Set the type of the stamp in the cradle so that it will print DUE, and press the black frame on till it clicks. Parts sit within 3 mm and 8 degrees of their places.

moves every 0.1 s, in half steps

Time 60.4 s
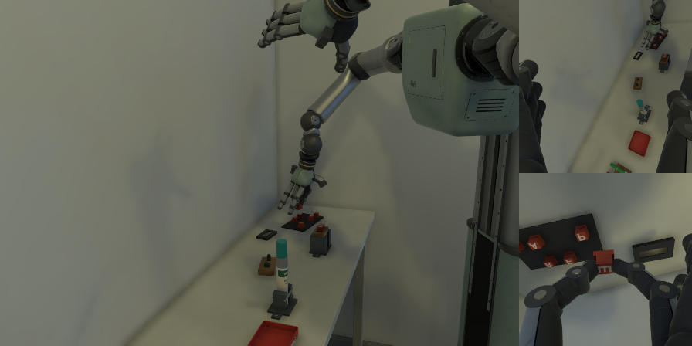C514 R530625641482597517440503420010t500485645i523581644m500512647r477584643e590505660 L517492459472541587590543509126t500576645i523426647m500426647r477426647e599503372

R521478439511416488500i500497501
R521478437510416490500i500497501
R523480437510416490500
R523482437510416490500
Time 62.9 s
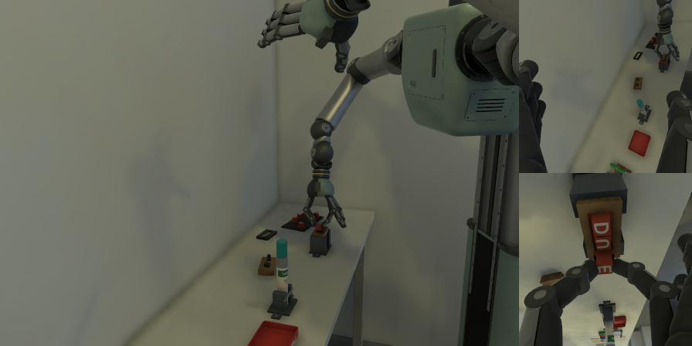C514 R543630601492595470593497464010t500485645i523578645m500512647r477583643e589509660 L517492459472541587590543509126t500576645i523426647m500426647r477426647e599503372

R504510501
R502510500
R502508500
R502508500
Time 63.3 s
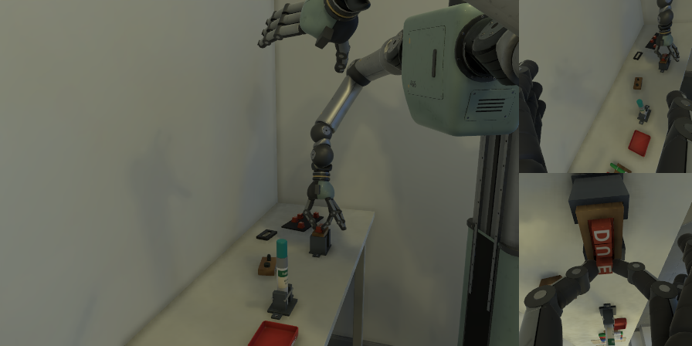C514 R543632601492595470593497464010t500485645i523578645m500512647r477583643e588511659 L517492459472541587590543509126t500576645i523426647m500426647r477426647e599503372

R500510500
R500508500
R502498500
hold
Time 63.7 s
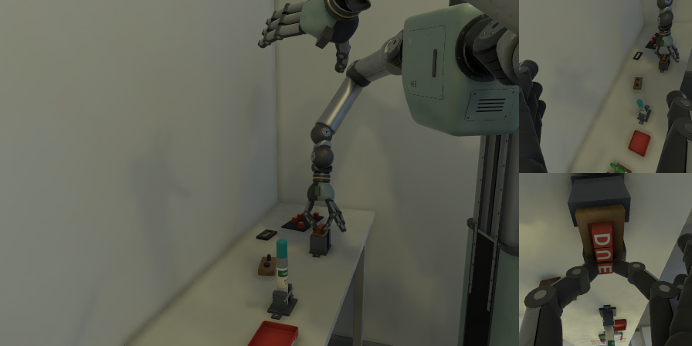C514 R543633601491595470593497464010t500485645i523578645m500513647r477583643e588511659 L517492459472541587590543509126t500576645i523426647m500426647r477426647e599503372

hold
hold
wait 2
Rt500511496m500481492r500505497
R502498500t500505498m500491497r500502499
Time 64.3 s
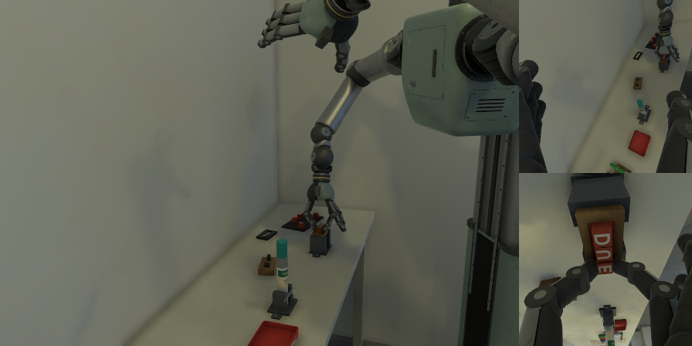C514 R543633601492595470593497464010t500485645i523578645m500513647r477584643e588511659 L517492459472541587590543509126t500576645i523426647m500426647r477426647e599503372

Rt500499500m500500501r500500501
Rm500501500
Rt500499500
Rt500499500m500500499r500498502
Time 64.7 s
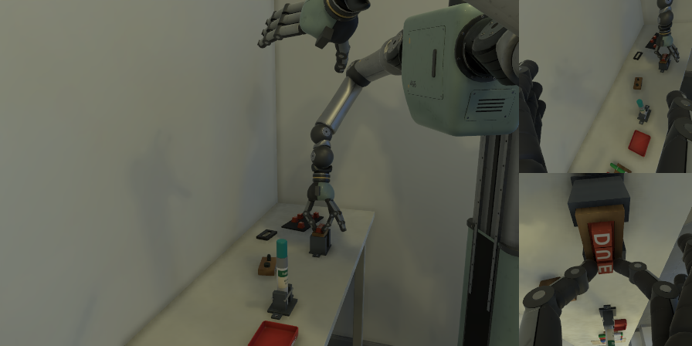C514 R543633601492595470593497464014t500483645i523578645m500515648r477583643e588511659 L517492459472541587590543509126t500576645i523426647m500426647r477426647e599503372

R502496500t500498500i500504498m500502499r500501500
R502490500t500494500i500508496m500506499r500505497
R502478498t500490499i500513493m500510499r500509494
R500464500502500500500t500489500i500514492m500511500r500513491
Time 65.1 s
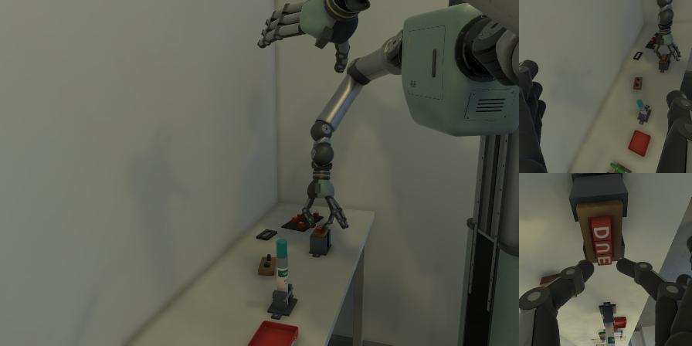C514 R543630601491595470593497464026t500477645i523587640m500521646r477587642e589510659 L517492459472541587590543509126t500576645i523426647m500426647r477426647e599503372

R490456510512502502500t500489500i500513492m500511500r500510493
R478454520523504507500t500493500i500511492r500513490
R468470526531506508500i500508493r500508493
R461488531532506511500i500506495
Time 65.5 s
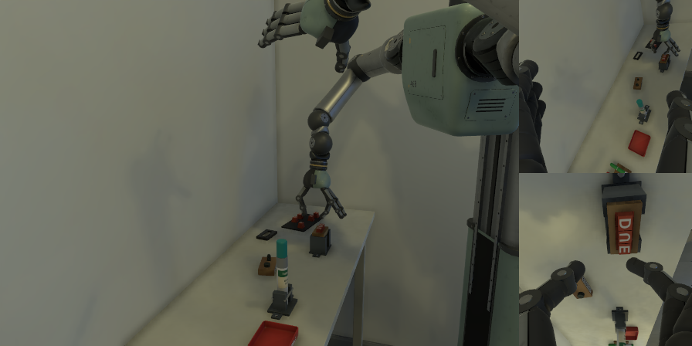C514 R537623606486598487592508461043t500469645i523600632m500530647r477599632e589507660 L517492459472541587590543509126t500576645i523426647m500426647r477426647e599503372

R449500539532508511500r500504496
R441508547529508510500
R433512556517508506500
R425514564510508502500
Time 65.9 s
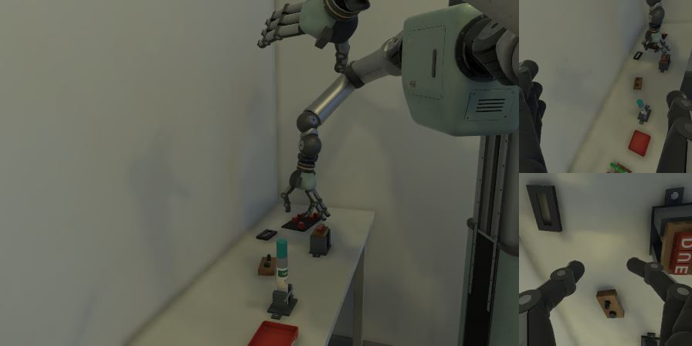C514 R524624617480598505589520458044t500468645i523603629m500530647r477602629e584512658 L517492459472541587590543509126t500576645i523426647m500426647r477426647e599503372

R423518568506510501500
R423520566502508498500
R426522562496508489500
R428528561490508478500
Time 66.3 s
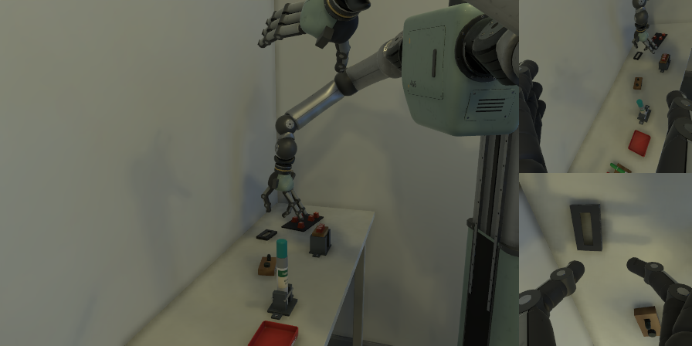C514 R507629632487599505587514452044t500468645i523603629m500530647r477602629e576518654 L517492459472541587590543509126t500576645i523426647m500426647r477426647e599503372

R443540547489506475500
R458550534490504478500
R482548519497502487500
R496534507501502496500
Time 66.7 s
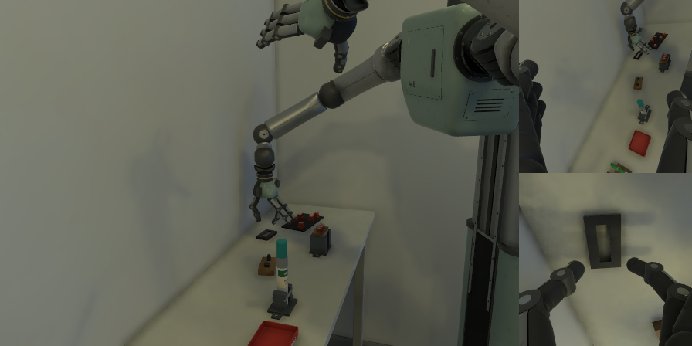C514 R499640637500600499587499450044t500468645i523603629m500530647r477602629e562527644 L516492459472541587590543509126t500576645i523426647m500426647r477426647e599503372

R504518503
hold
hold
hold
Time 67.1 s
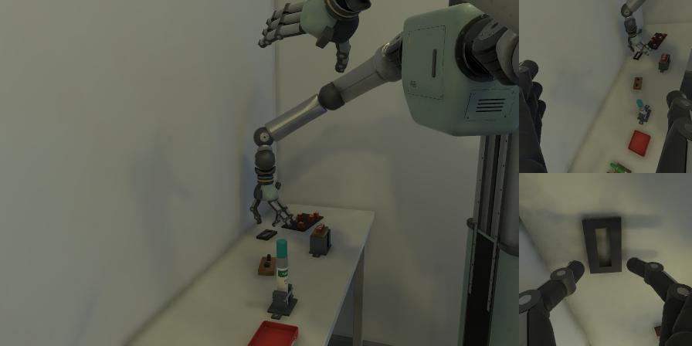C514 R500641638500600500586500450044t500468645i523603629m500530647r477602629e562529642 L517492459472541587590543509126t500576645i523426647m500426647r477426647e599503372

hold
hold
R502512502
R502526502500502500500
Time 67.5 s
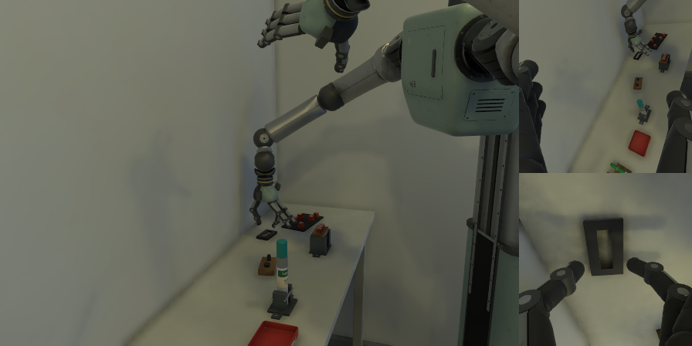C514 R500643638500600500586500449044t500468645i523603629m500530647r477603629e561529642 L517492459472541587590543509126t500576645i523426647m500426647r477426647e599503372

R502532500
R502530498
R502524498
R502516498
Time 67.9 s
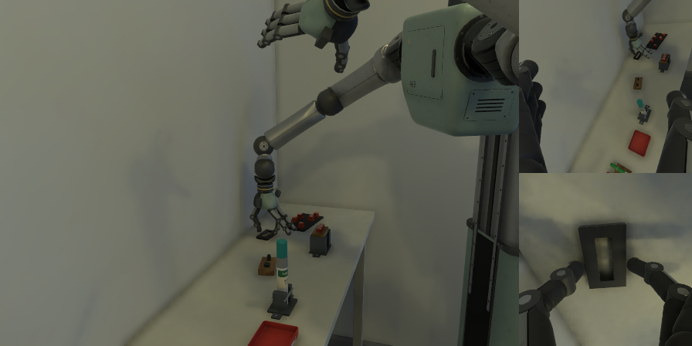C514 R500649638500600500586500449044t500468645i523603629m500530647r477603629e559533639 L517492459472541587590543509126t500576645i523426647m500426647r477426647e599503372

hold
R502500500
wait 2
Rt500501500m500498500
Rt500505500m500495500
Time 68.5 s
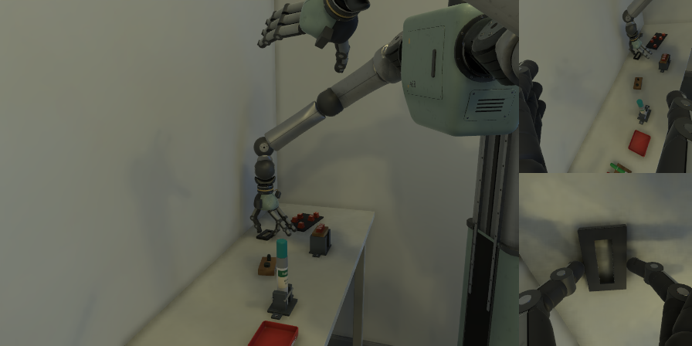C514 R500650638500600500586500449043t500469645i523603629m500530647r477603629e559534638 L517492459472541587590543509126t500576645i523426647m500426647r477426647e599503372

hold
Rt500505500m500495500
Rt500502499
Rt500504499i500498502m500491498r500497503
Ri500496503r500496504
